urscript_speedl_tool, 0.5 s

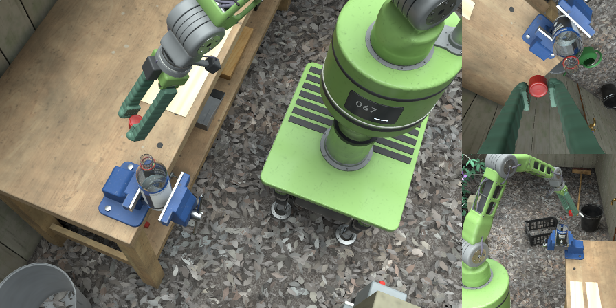R -197 955 540, -46 88 -7, 38 12 -92, 33. Camera 1327, 1 90 44, 100 -1 0

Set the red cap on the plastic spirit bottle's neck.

speedl(in_tool([0.003, 0.124, 0.014, 0.05, -0.09, -0.19]), a=5)
rq_move(254)
